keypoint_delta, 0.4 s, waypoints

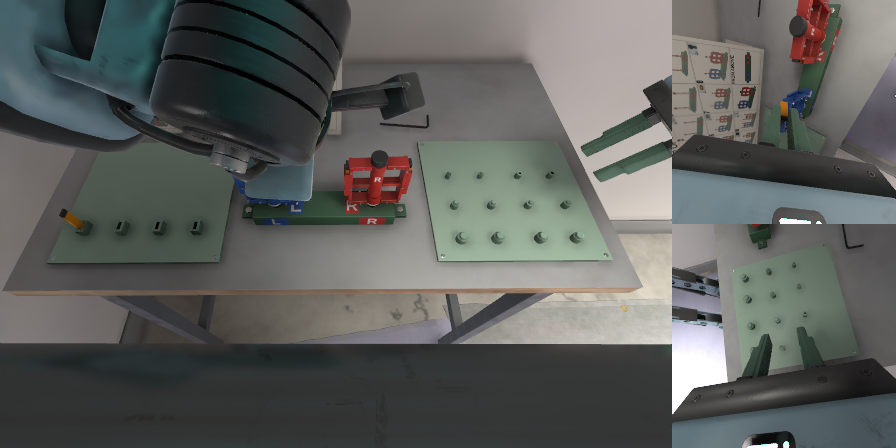R 369 347 303, -62 79 0, -1 0 100, 36. L -44 261 243, -5 83 55, -6 55 -83, 11. Base. Head 0 60. Camera 441, 0 87 50, 100 0 0

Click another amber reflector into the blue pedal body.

R499499500502500499501500499 L501507502502493509501505491 B500500500 E500500
